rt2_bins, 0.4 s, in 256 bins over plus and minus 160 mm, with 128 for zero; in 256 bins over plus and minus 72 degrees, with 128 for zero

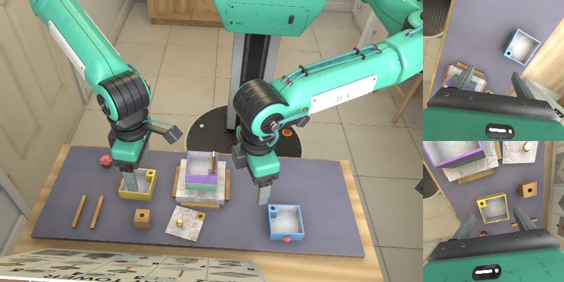R 638 -276 841, 1 0 -100, 100 -6 1, 81. L 660 -23 865, -3 8 -100, 94 34 0, 82. Base. Camera 1078 -93 1432, -68 -4 -74, -9 100 3

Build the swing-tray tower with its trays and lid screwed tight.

0 127 129 125 128 128 130 66 144 161 120 123 126 202 66 128 128 128
